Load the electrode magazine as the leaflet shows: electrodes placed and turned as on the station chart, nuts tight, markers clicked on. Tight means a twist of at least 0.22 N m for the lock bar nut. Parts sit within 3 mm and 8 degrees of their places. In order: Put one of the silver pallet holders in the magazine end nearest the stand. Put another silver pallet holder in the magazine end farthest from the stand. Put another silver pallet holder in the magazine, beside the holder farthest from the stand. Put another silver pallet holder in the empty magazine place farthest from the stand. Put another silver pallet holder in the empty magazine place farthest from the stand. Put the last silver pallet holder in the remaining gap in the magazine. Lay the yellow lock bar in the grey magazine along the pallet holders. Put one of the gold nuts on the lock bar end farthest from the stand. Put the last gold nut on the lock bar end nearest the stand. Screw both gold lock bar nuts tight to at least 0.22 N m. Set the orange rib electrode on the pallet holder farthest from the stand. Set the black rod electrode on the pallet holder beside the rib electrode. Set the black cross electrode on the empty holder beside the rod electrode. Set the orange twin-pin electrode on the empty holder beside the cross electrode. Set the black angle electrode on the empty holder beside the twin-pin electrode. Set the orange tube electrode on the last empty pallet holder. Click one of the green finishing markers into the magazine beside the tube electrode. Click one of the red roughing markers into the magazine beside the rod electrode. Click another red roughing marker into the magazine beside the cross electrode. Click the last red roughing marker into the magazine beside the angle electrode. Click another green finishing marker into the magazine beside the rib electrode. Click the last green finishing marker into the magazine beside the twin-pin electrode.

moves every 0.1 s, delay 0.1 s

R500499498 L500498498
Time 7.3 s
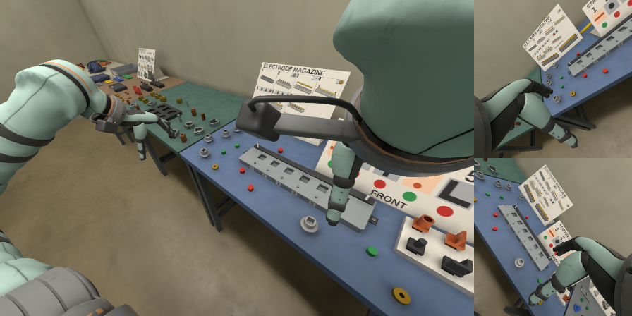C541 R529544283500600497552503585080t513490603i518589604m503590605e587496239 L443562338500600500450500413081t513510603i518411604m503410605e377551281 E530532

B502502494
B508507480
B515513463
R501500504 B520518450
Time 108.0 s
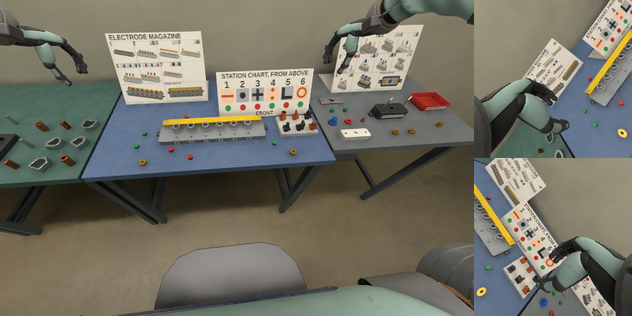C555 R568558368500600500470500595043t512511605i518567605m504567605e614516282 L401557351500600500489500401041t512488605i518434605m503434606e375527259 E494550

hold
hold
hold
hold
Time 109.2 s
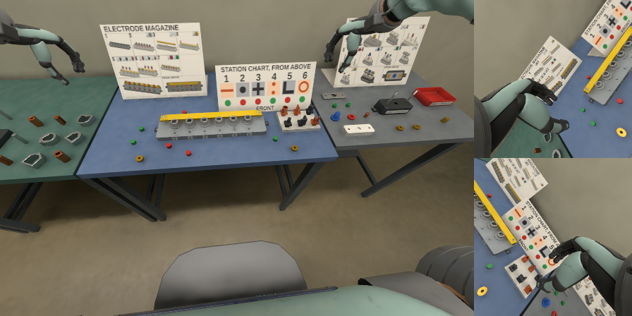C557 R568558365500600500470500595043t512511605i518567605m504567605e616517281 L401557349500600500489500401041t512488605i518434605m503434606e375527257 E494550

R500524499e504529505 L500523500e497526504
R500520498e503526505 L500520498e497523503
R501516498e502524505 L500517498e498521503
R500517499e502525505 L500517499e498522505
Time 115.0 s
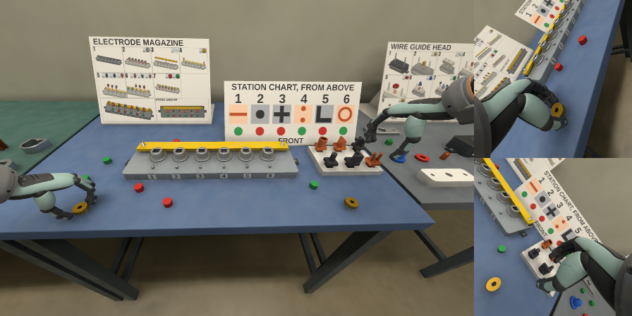C541 R577550320500600500475500597043t512511605i518567605m504567605e628527241 L418581301500600500453500412028t513481605i518440605m503441606e372526217 E497518

Lt500495500i500504500m500506500
Lt500500499i500504500m500501499
Lt500495499i500502500m500503499
Lt501485496i499507498m500505498
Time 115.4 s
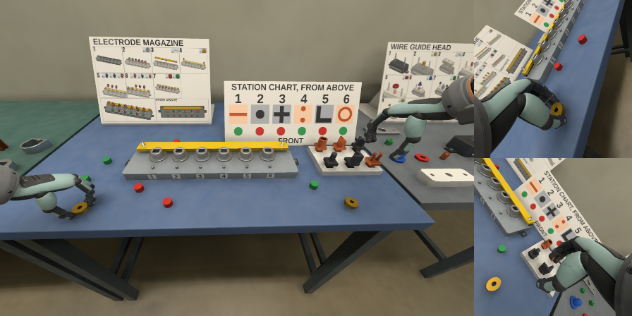C541 R577550320500600500475500597043t512511605i518567605m504567605e628527241 L418581301500600500453500412023t513480605i518444605m503444606e371526217 E497518

Lt502477493i499512496m500508497
Lt502482495i499509497m501507498
Li499509497
L500497500501499500500
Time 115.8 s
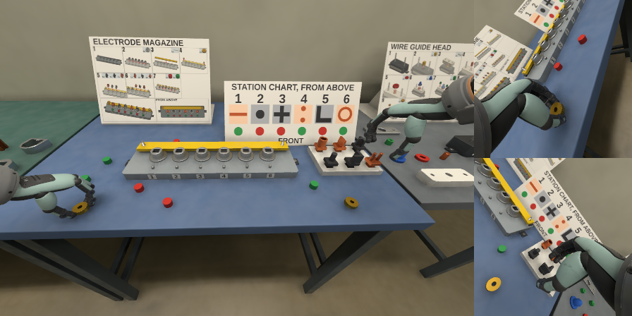C541 R577550320500600500475500597043t512511605i518567605m504567605e628527241 L418581301500600500453500412021t513477604i518444605m503445606e372526217 E497518

L503488507501494500500t501483495m500507497
L507479518500488500500
L512477534499478500500
L516476550500468500500t501482494i500510497e511538569
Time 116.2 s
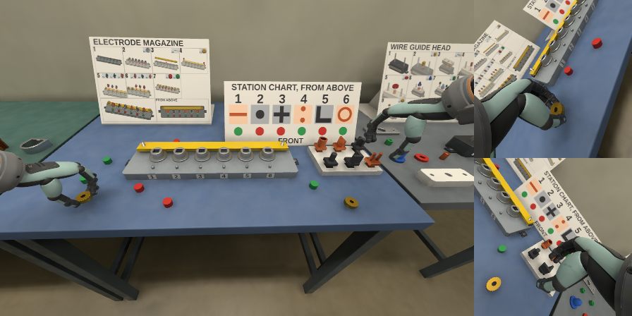C541 R577550320500600501475500597043t512511605i518567605m504567605e628527242 L421575310501600499471499404020t513478604i517444605m503445605e371534227 E497518

L520477558501463501500t501479493i500512496m501507497e526528579
L522480559501462501500t502477492i500513496m501508497e539514578
L522483557501463501500i499514495m501509496
L521487553502466502500
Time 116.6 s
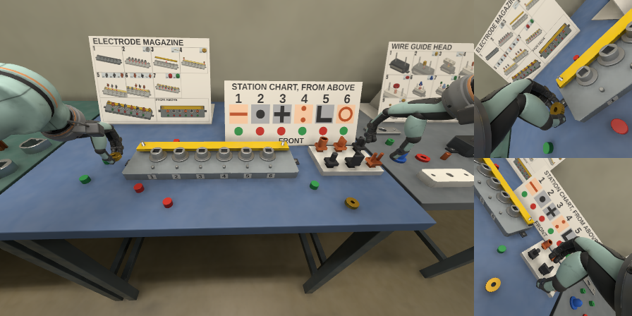C541 R577550319500600500475500597043t512511605i518567605m504567605e628527241 L429567335502600498526498403020t512477604i519444605m503445605e386540259 E497518

L516495540502473502500
L510502526502482502500
L504502512502491501500
hold
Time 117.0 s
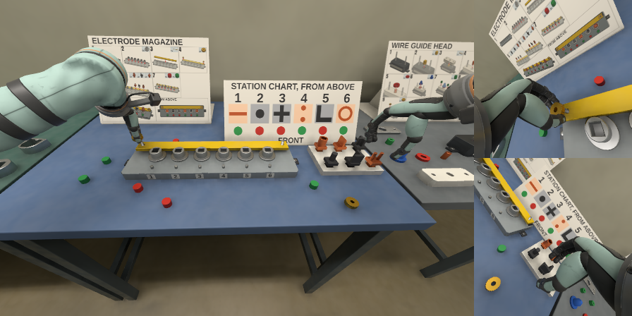C541 R577550319500600500475500597043t512511605i518567605m504567605e628527240 L434566348500600499553500415020t512477604i518445605m503445605e400539271 E497518

Lt502479493i499511497m500508498
Lt502483495i499509498m500506498
L500500499
L500501500m501507497
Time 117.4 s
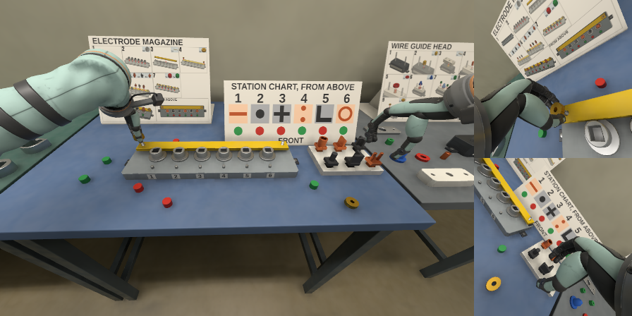C541 R577550319500600500475500597043t512511605i518567605m504567605e628527241 L434566349500600500553500415020t512477604i518444605m503445606e400539271 E497518

L500502500
L500502499
L500502498
L500501498
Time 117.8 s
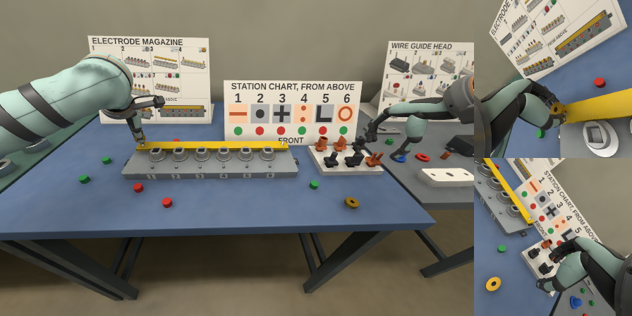C541 R577550319500600500475500597043t512511605i518567605m504567605e628527241 L434568349500600500553500415020t513477604i518444605m503445605e400540271 E497518

L500501499
L500502499
L500502499
L499502499
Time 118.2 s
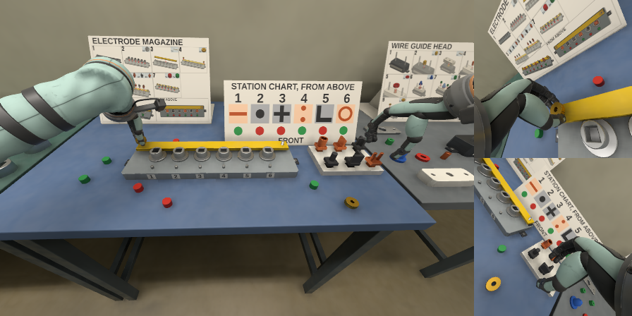C541 R577550319500600500475500597043t512511605i518567605m504567605e628527241 L435570349500600500553500415020t513477604i518444605m503445605e400541271 E497518

L499502498
L500501498
hold
Lt501481494i499511496
Lt502479493i499513496m500508497
R499500498500499500500t500501500 L499500499t502477492i499514495m500509497
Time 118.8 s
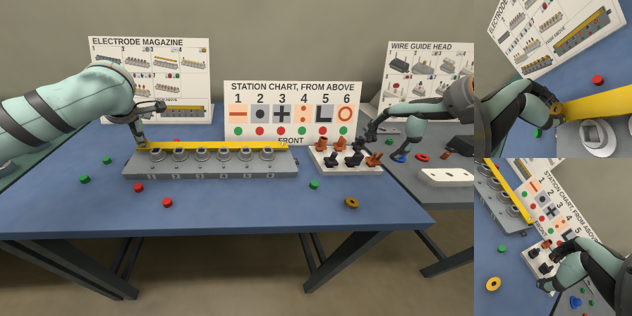C541 R577550319500600500475500597043t512511605i518567605m504567605e628527241 L434570349500600501553501415020t513477604i518444605m503445605e399541272 E497518

R496505494500494500500t500506500i500497500m500498500
R493512489500487500500t500501500i500499500m500499500
R489523482500479500500
R486532478500473500500
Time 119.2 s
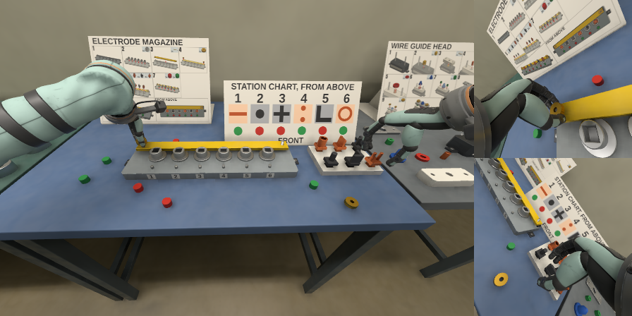C541 R575555316500600500461500592039t513514605i518565605m504566605e629527238 L434570349500600500553500415020t513477604i517444605m503445605e399541272 E497518

R487535478499473500500
R488535481499476501500
R492529487500484501500
R496520493500492500500
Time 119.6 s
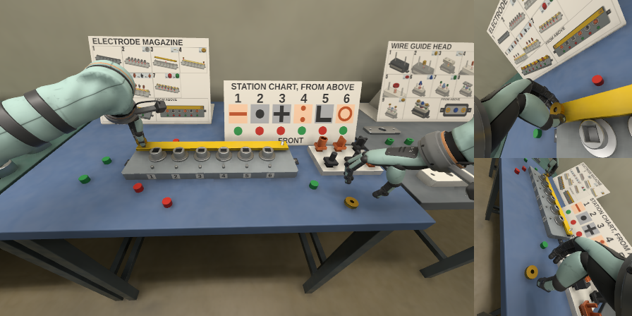C541 R570571308500600500430500572041t512512605i518566605m504566605e630527233 L434570349500600500553500415020t513477604i517444605m503445605e399541272 E497518

R498510496
R498502498500499500500
R499498499
hold
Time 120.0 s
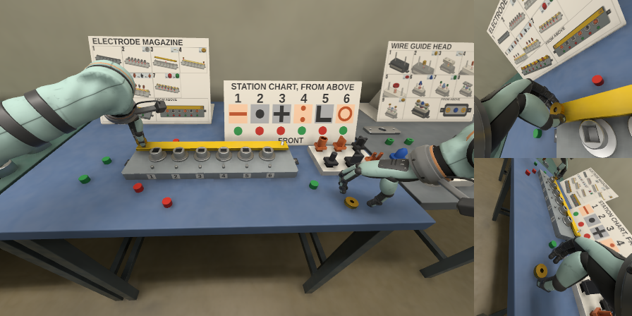C541 R569575307500600500427500568041t512512605i518566605m504566605e630527232 L434570349500600500553500415020t513477604i517444605m503445605e399541272 E497518

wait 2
R499498499
hold
R499498499
hold
R499498499 Lt501477491
hold
R499501499
R499507499
R499510498t500505500i500495500m500495500
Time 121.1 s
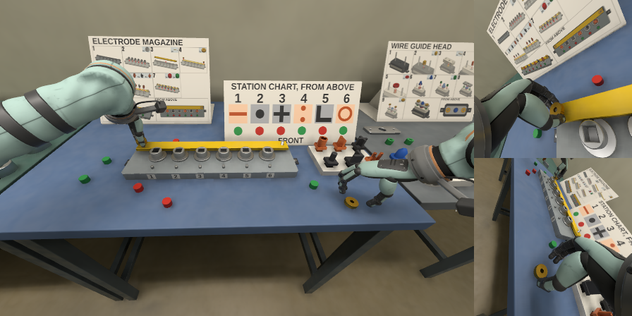C541 R569577307500600500427500568041t512512605i518566605m504566605e630528233 L434570349500600500553500415020t512477604i517444605m502445605e399541272 E497518

R499510498
R500508499t500505500i500495500m500495500
R500505499t500505500i500495500m500495500
R499503499t500504500i500495500m500495500
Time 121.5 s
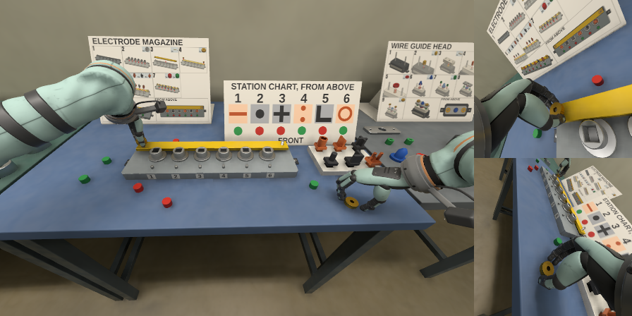C541 R569580306500600500427500568031t513517605i518560605m504561605e630528233 L434570349500600500553500415020t512477604i517444605m502445605e399541272 E497518

Rt500505500i500495500m500495500
Rt500505500i500495500m500495500
Rt500501500i499500500m500495500
Rt501509498i499495499m500497499
Rt502519494i499489496m500495497
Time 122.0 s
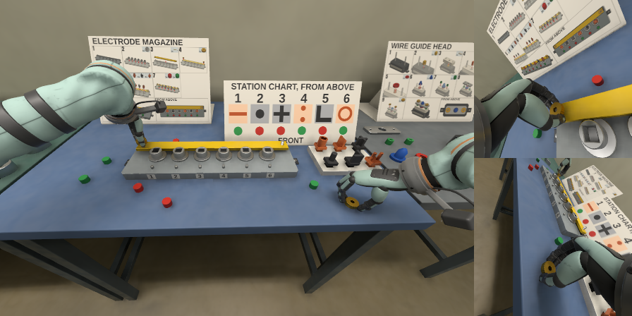C541 R569581306500600500427500568023t513520605i518556606m504555606e630528233 L434570349500600500553500415020t512477604i517444605m502445605e399541272 E497518

hold
hold
Ri500489497
R497493502500499500500t501517495m501494498
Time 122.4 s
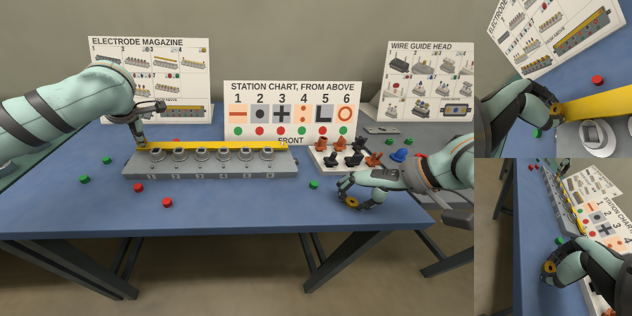C541 R569581306500600500427500568020t513523604i518556605m503556605e630528233 L434570349500600500553500415020t512477604i517444605m502445605e399541272 E497518

R493485508500497500500i499488497
R486480519500493500500i499487496
R477478531500489500500t501518494
R470479540500487500500t501520493i499486495m500493497e478522558 L499500499t500478492i500515495
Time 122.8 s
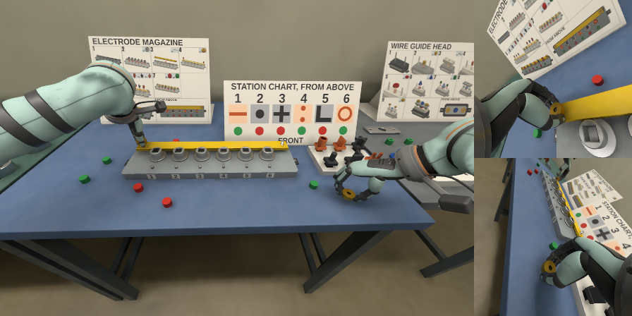C541 R564575313500600500422500562020t513523604i518555605m504556605e628534245 L434570349500600501553501415020t512477604i517444605m502445605e399541272 E497518

R466481544500486500500t502522492i499485495m500492497
R465483545501485500500
R466485545501485500500
R467487544502485499500
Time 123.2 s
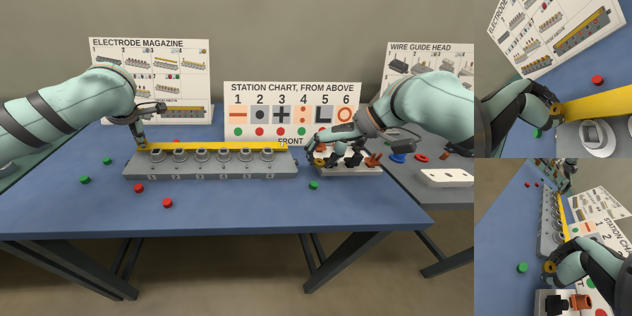C541 R550568333499600499410500544020t512523604i518555605m503556605e612541270 L434571349500600500553501415019t511477604i519445605m502445605e399541272 E497518

R468491542502486499500
R473496534501489500500
R481502523501492500500
R490503513502496500500
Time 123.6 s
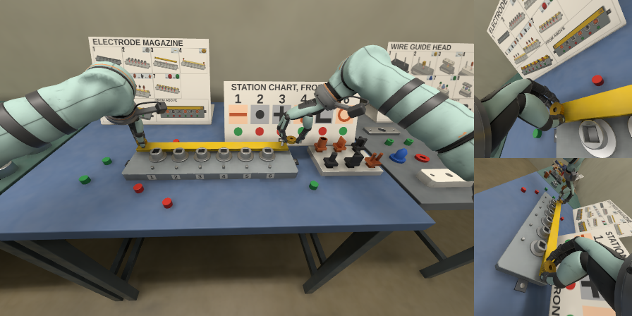C541 R538566349499600498403500525020t512523604i518555605m503556605e591542284 L435571349500600500553500415020t511477604i519445605m503445605e400541271 E497518

R496501505502499499500
Lt502477492
R500499499501500500500
hold
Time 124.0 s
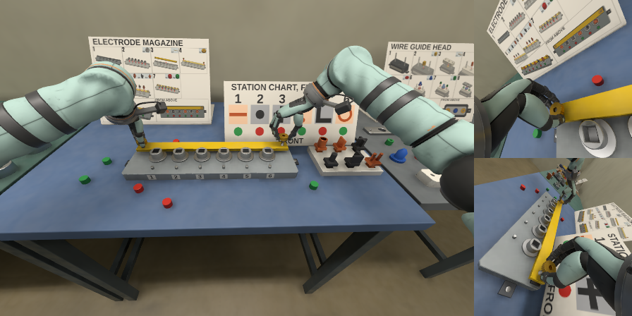C541 R536567352500600500403500523020t512523604i518555605m503556605e589542285 L435571349500600500553500415019t511477604i519445605m503445605e399541271 E497518

hold
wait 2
R500498498
hold
R500499498
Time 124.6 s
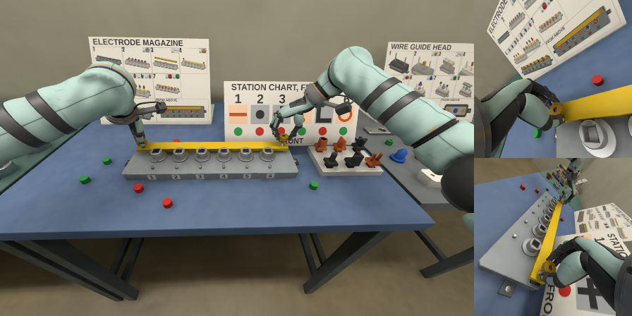C541 R537567352500600500403500523020t512523604i518555605m503556605e589542285 L435571349500600500553500415019t511477604i519445605m503445605e399541271 E497518

hold
hold
Lt503477492
R500499499
R500501499
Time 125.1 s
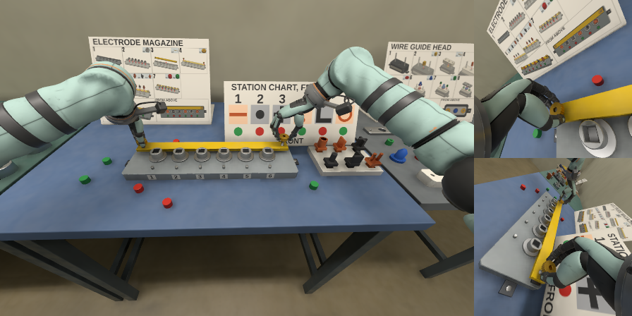C541 R537567352500600500403500523020t512523604i518555605m503556605e589542285 L435571349500600500553500415019t512477604i519445605m503445605e399541271 E497518

R499502499
R499501499
R500501498
R500501498
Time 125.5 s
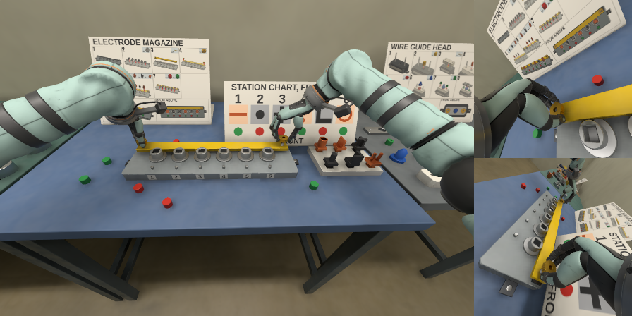C541 R537569352500600500403500523020t512523604i518555605m503556605e590543285 L435571349500600500553500415019t512477604i519445605m503445605e399541271 E497518

R500502499
R499502499
R499502499t503522492i498484494
R499502498
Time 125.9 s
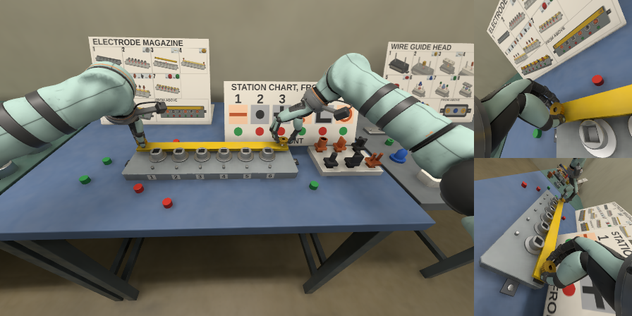C541 R537570352500600500403500523020t512523604i518555605m503556605e590544285 L435571349500600500553500415019t512477604i519445605m503445605e399541271 E497518

R500501498
hold
hold
Le502497501
Le501486499
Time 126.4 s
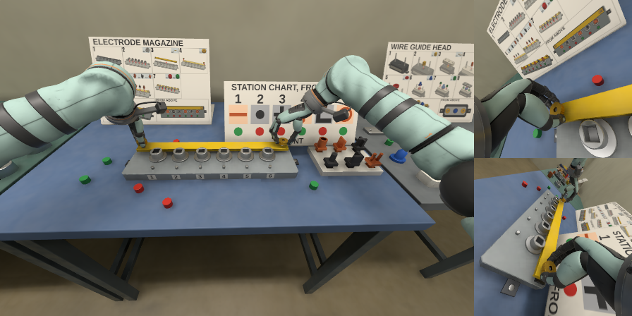C541 R537571352500600500403500523020t513523604i517555605m503555605e590544285 L435571349500600500553500415019t512477604i519445605m503445605e399540271 E497518

Le501479498
Le503477498
R500499499 Le504476497
Le506477498
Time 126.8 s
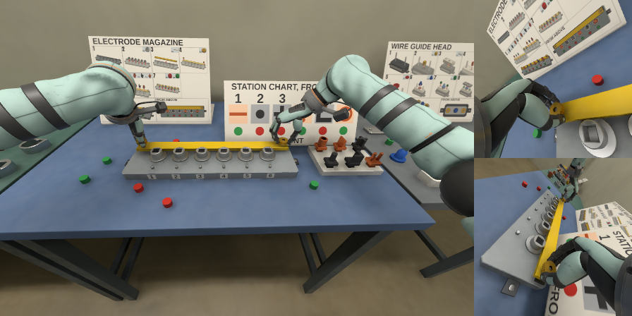C541 R537571352500600500403500522020t513523604i517555605m503555605e590544285 L435571349500600500553500415019t512477604i519445605m503445605e400530269 E497518

Le506483499
Lt504477493m501509497
hold
hold
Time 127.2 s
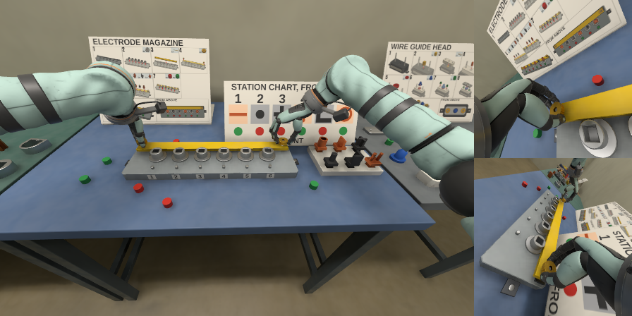C541 R537571352500600500403500523020t513523604i517555605m503555605e590544285 L434571349500600500553500415019t513477604i519445605m503446605e401525268 E497518

L500499499
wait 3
R500499499500512500500t501520493i500486495 L500499499500511500500t502480493i498513496m501507497
R500499499500525500500t501517495i500488496m500494498 L500500499500523500500t502484495i498510497m501506498
R500499499500537500500t501515496i500489497 L499500498500530500500t501487496i499508497m501505498
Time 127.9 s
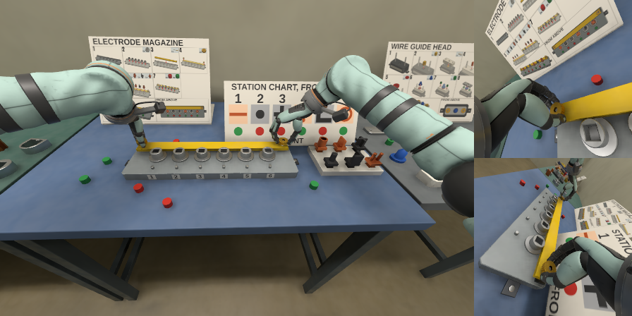C541 R537571352500600500406500535020t512522604i517555605m503555605e594544283 L434571349500600500543500410020t514477605i518444605m503446605e398526267 E497518

R500499499500547500500t501514496i500490497m501495498 L500500499500533500500t500489497i499507498m501504498
R500499499500551500500t502513496i500491497 L500500499500535499500t498490497
R501499498500551500500t502512497m501496499 L500500499500535499500t498488497i499509498
R501499498500551500500m500495498 L500500499501535500500t499486496i500510497m501506498
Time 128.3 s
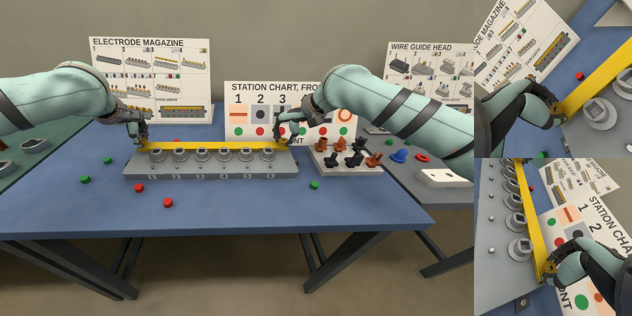C541 R537571352500600499451501587020t511523604i518555605m504556605e599536279 L434571349500600500494500400021t514478604i517443605m504445605e392531263 E497518

R501499498501552500500t503513497i499489497m500493498 L500500499501535500500t499485496i500510497
R501499498501552500500 L500499499500535500500
R501499499500552499500 L500499499500535500500
R501499498500552499500i499487496 L500500499500534499500
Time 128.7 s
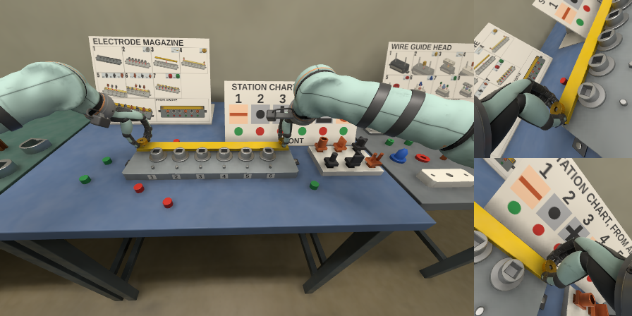C541 R537571352499600500526501597020t512524604i519557605m504557605e589528283 L435571349499600500445500417021t514478604i518444605m504445605e392537264 E497518

R500499498500552499500e449481511 L500500499500534499500
R500499498500552499500 L501499498500535500500
R501498497500550499500 L501499498500534500500
R500498497500538499500 L501499499501528500500
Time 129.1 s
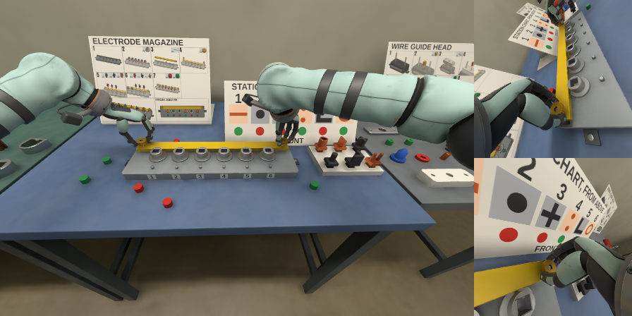C541 R537571352499600500587501550020t513523604i519556605m504556605e567521286 L435571349500600500411500455021t514478604i518444605m504445605e400541271 E497518

R500498497500523499500t500510498i498491498m500496499 L501499498501520500500t499488497i499508498m500504499
R500498498500508500500t500503499i499497499m500499499 L501499498500508501500t499496499i500503499m500501499
R500497499500494500500t499500500i500501500m500501500 L501499498499494501500t500501500i500499500m500499500
R500498498500476500500t500499500m500501500 L500498498500476501500t500501500i500499500m500498500
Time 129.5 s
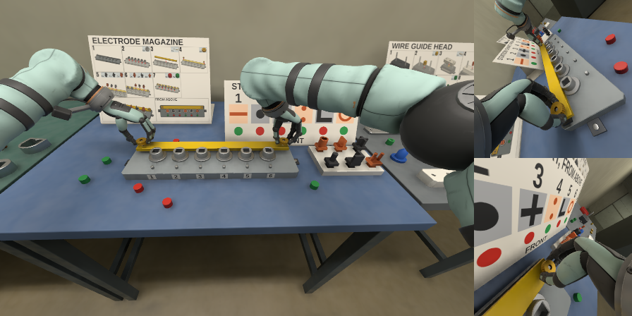C541 R537571352500600500597500524021t513522605i519556605m503556605e561521287 L435571349500600500403500476021t514478604i518444605m504445605e405541274 E497518

R500498498500460500500t500499500i500502500m500502500 L500498498500461500500t500502500i500498500m500498500
R500498498500454500500t500498500i500502500m500502500 L500498497501454500500t500502500i500498500m500498500
R501498499500453500500t500495500i500504500m500505500 L501498498501453500500t500504500i500497500m500496500
R501499499500453501500i499504500 L501498499501453499500i500497500
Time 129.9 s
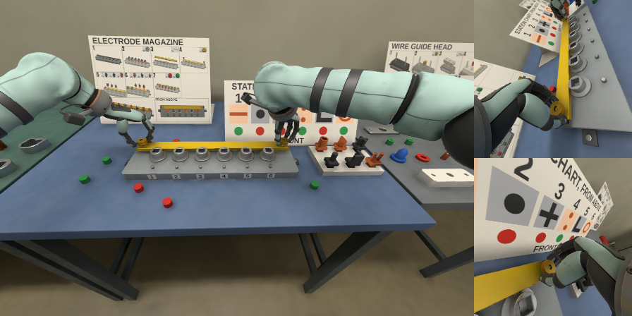C541 R537570352500600500566500575026t513520605i519560605m503559605e581524285 L434571349499600499434499425027t514481605i518440605m504441605e392537264 E497518

R501499499500454501500i499502500 L501498499501453499500m500497500
R502499499500453501500i499500500 L501498499501453500500t499501500i499500500
R502500499500453501500 L501498499500453500500i500501500
R501500499500453501500m500499500 L502498499500453500500
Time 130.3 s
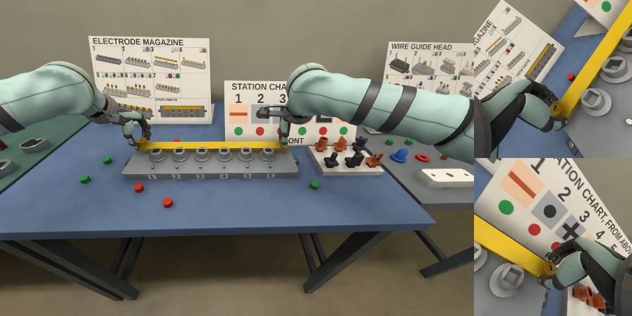C541 R537570352501600500500500600033t513516605i518562605m503563605e596532280 L434571349500600499499499400033t514483605i518438605m504438605e393531264 E497518

R501499500499453501500t499500500 L501498499500453501500i500500501
R501499500499454501500 L501498499500453501500i500499500
R500499499500454501500 L500497499500453501500
R500499499500453501500 L500498499500453501500
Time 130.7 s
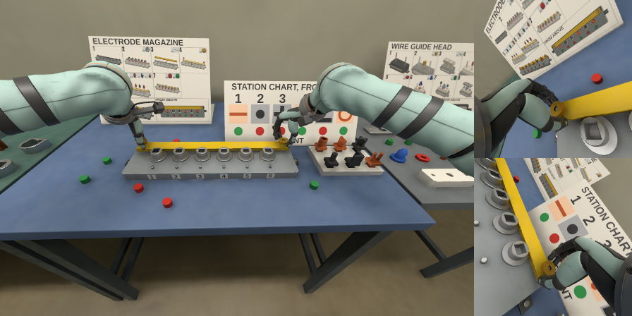C541 R537570352501600500442501581033t513516605i518562605m503562605e599538279 L434571349501600500558499419033t513483605i518438605m504438605e401526269 E497518

R500500499500454500500 L501498498500454501500
R499500499500461500500 L501497498499461501500
R499499499500470500500t500503500i500497500m500497500 L501497498499470501500t500497500i500502500m500503500
R499498498500480500500t500505500i500495500m500495500 L501498498500480501500t500495500i500504500m500505500
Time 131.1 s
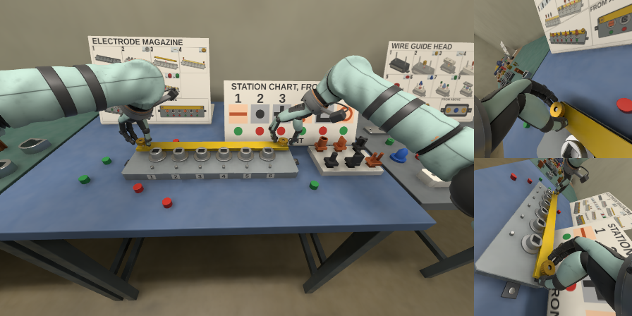C541 R537571352500600500403500523033t512516605i518562605m503562605e588544285 L434571349500600500597500477033t513483605i518438605m504438605e421522278 E497518

R500498497500488500500t500505500i500495500m500495500 L501498498500488501500t500495500m500505500
R500498498500494500500t500505500i500495500m500495500 L500498498500495500500t499495500i500504500m500505500
Rt500503499i500499499m500499499 L500498498500499500500i500504500
Rt501508498i499495499m500499499 Lt500497499i500501500m500501499
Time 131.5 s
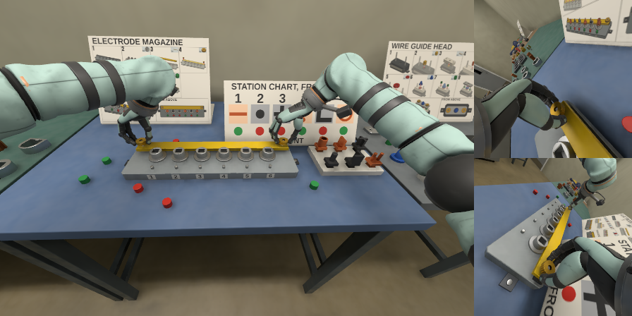C541 R537570352499600500400499506024t513520605i518557606m503556606e585544287 L434570349500600500600500493024t513479605i518442605m504443606e424522279 E497518

Rt501515496i499492498m500497499 Lt501491498i500504499m500502499
Rt501516495i499491497m500496498 Lt501485496i499508498m500504498
R499498498t501517495i500489497m500495498 Lt501485495i499509497m500505498
L499499498t501484495i499511497m500507498
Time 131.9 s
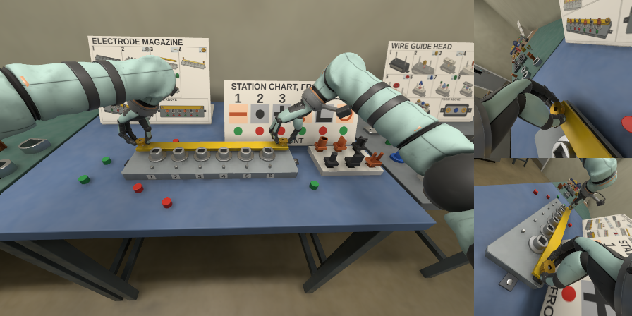C541 R537571352499600500400499507021t513522604i518556605m503555604e585544287 L435571349500600500600500493021t513477604i518442605m504444605e425522279 E497518

R499498498
L499498497
hold
hold
R499498498500512499500 L499498498500511500500
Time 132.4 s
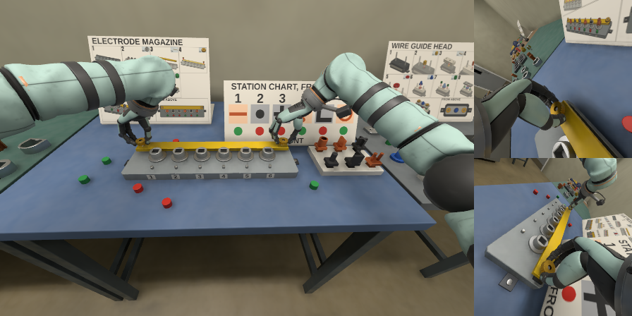C541 R537571352499600500400499507021t513522604i519556605m503555604e585544286 L434571348500600500600500493021t513477604i518443605m504445605e424521279 E497518

R499498498500525499500 L499499498500524500500
R500498498500535500500 L499499497500535499500
R500498499500543500500e525491487 L499499498500543499500
R499498499501546500500 L499499498500547499500e461513484
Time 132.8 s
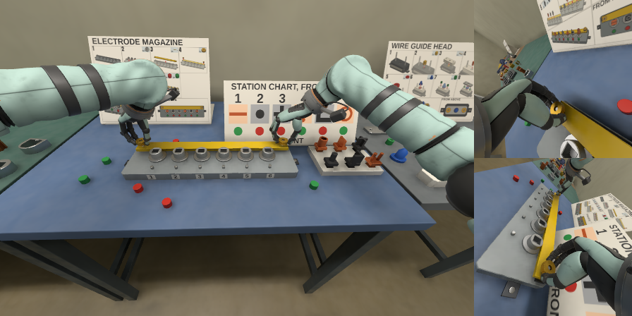C541 R537571352500600499412501547020t511522604i519555605m503555604e596542281 L434571348500600500589500454020t515477604i518443605m504445605e410523274 E497518

R499498498501547500500 L499499498500548500500
R500498498500547501500 L499499498500548500500
R500498499500546501500 L499499498500547499500
R500498499500547500500 L500498498500547499500t498485495m500505498
